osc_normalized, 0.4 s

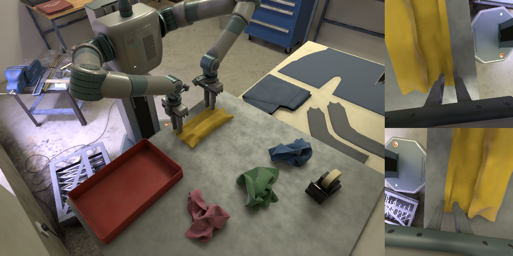R 480 -109 22, 0 -1 -100, 100 -2 0, 25. L 485 114 22, 0 0 -100, -100 1 0, 25. Base. Camera 1134 -585 887, -51 45 -73, 70 71 -5

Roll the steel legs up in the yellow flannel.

[-0.004, 0.000, -0.046, 0.000, 0.000, 0.000, 0.61, -0.006, 0.001, -0.004, 0.000, 0.000, 0.000, 0.60, 0.000, 0.000, 0.000]
